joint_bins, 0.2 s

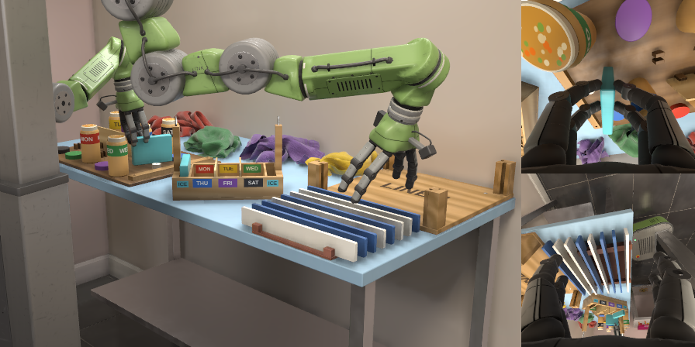R joints 70 16 71 12 131 151 -111, 289 -607 156, 11 33 -94, -95 31 0, 126, tips 18 -74 147, 18 74 147, -18 74 147, -18 -74 147. L joints 11 -13 54 72 137 134 3, 507 249 94, 15 -9 -98, 48 88 0, 14, tips 19 14 146, 18 -16 146, -18 -16 146, -18 15 146. Torso joints 754. Base. Camera -864 -1131 532, 79 55 -27, 57 -82 0

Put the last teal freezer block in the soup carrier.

128 128 128 128 128 128 128 255 128 128 128 128 128 128 128 128 128 128 128 128 122 125 141 128 114 145 127 0 128 128 128 128 128 128 128 128 128 128 128 128 128 128 128 128
